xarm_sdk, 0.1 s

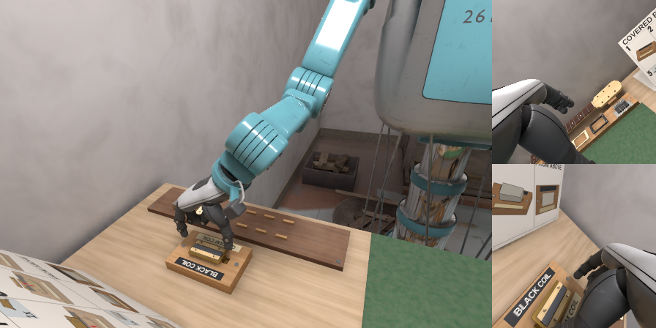R 491 -421 63, 0 -1 -100, 6 -100 1, 54, tips 15 -1 124, 15 93 126, 6 44 70. L 480 14 419, 0 0 -100, -100 0 0, 96, tips 15 12 123, 21 -106 124, 4 -106 125. Base. Camera 773 -169 414, -77 -42 -48, -45 89 -7
right.set_servo_cartesian([490.8, -420.9, 62.9, 179.7, -0.1, 3.7])
right.set_gripper_position(481)
right.move_thumb(14.6, -0.6, 124.3)
right.move_index(15.0, 93.5, 125.5)
right.move_middle(6.4, 43.8, 70.4)
left.set_servo_cartesian([480.3, 14.2, 418.5, 180.0, 0.0, -90.0])
left.set_gripper_position(850)
left.move_thumb(15.2, 12.0, 123.1)
left.move_index(21.2, -105.7, 124.2)
left.move_middle(4.1, -106.2, 125.3)
base.move(0.0, 0.0, 0.0)

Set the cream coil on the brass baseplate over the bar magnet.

right.set_servo_cartesian([474.3, -433.9, 70.9, 179.7, -0.1, 15.2])
right.set_gripper_position(461)
right.move_thumb(14.6, 1.1, 124.3)
right.move_index(14.8, 92.2, 125.5)
right.move_middle(6.4, 44.0, 73.7)
left.set_servo_cartesian([480.1, 14.0, 418.6, 180.0, 0.0, -90.0])
base.move(-0.1, 0.2, 0.0)
